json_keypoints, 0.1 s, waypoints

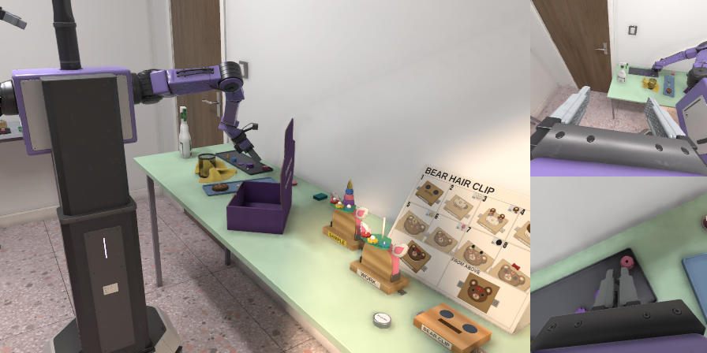R 160 -737 55, -13 -59 -79, -97 22 -1, 11. L 437 110 638, 17 -87 -47, -98 -12 -15, 94. Base. Camera -1483 169 647, 81 -47 -34, -50 -87 0
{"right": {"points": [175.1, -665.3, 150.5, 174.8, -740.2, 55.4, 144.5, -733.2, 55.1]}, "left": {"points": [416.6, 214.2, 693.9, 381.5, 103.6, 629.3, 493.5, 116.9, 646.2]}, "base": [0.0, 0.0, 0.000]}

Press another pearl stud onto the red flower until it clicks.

{"right": {"points": [218.2, -649.1, 244.8, 211.9, -723.5, 150.3, 192.4, -719.0, 150.2]}, "left": {"points": [416.5, 214.9, 693.5, 381.4, 104.2, 629.0, 493.4, 117.6, 645.8]}}
